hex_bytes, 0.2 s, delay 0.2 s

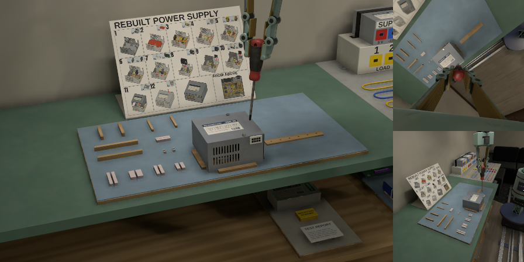R 131 507 1402, -10 98 -15, 85 1 -52, 30. Base. Camera 816, -2 46 89, 100 3 0

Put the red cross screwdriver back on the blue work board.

90085183E733750530E14800800800
